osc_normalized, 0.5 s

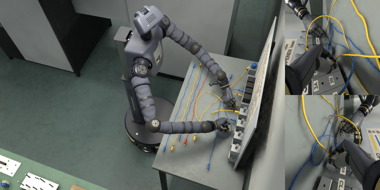R 656 -265 47, 72 -2 -69, 3 100 0, 2, tips 15 35 125, 16 58 126, 7 45 63, -10 43 56, -22 41 51. L 665 -70 52, 71 -2 -70, 3 100 0, 1, tips 15 -35 124, 16 -59 126, 6 -45 63, -10 -43 57, -22 -42 51. Base. Camera 582 -1163 1689, -27 50 -82, 94 34 -11

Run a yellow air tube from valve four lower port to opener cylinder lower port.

[0.061, -0.003, 0.003, 0.000, 0.000, 0.000, 1.00, 0.000, 0.000, 0.000, 0.000, 0.000, 0.000, 0.000, 0.000, 0.000, 0.000, 0.000, 0.000, 0.000, 0.000, 0.000, 0.080, 0.005, -0.001, 0.000, 0.000, 0.000, 0.99, 0.000, 0.000, 0.000, 0.000, 0.000, 0.000, 0.000, 0.000, 0.000, 0.000, 0.000, 0.000, 0.000, 0.000, 0.000, 0.000, 0.000, 0.000]
